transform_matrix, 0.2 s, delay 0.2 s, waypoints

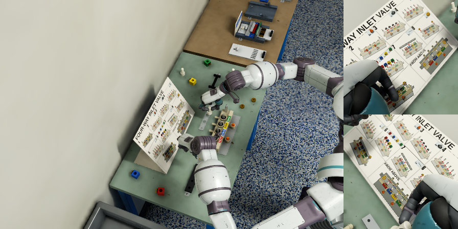R 732 -156 113, 7 -2 -100, 90 43 6, 2, tips 25 41 133, 27 71 135, 9 56 79. L 728 143 143, 0 0 -100, -94 34 0, 27, tips 24 -25 133, 25 -92 135, 8 -54 93. Base. Camera 334 975 1772, 28 -50 -82, -91 -40 -7
right matrix: -0.424 0.903 0.074 0.732 0.905 0.426 -0.016 -0.156 -0.046 0.060 -0.997 0.113; gripper: 0.002; thumb: 0.025 0.041 0.133; index: 0.027 0.071 0.135; middle: 0.009 0.056 0.079
left matrix: -0.338 -0.941 0.003 0.728 -0.941 0.338 0.002 0.143 -0.003 -0.003 -1.000 0.143; gripper: 0.027; thumb: 0.024 -0.025 0.133; index: 0.025 -0.092 0.135; middle: 0.008 -0.054 0.093
base: 0.000 0.000 0.000

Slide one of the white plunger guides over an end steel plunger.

right matrix: -0.507 0.859 0.075 0.673 0.861 0.509 -0.003 -0.072 -0.041 0.063 -0.997 0.123; gripper: 0.000; thumb: 0.025 0.046 0.131; index: 0.028 0.066 0.133
left matrix: -0.336 -0.942 0.004 0.737 -0.942 0.336 0.003 0.167 -0.005 -0.003 -1.000 0.133; gripper: 0.028; thumb: 0.024 -0.025 0.134; index: 0.025 -0.091 0.135
base: -0.001 0.000 0.000
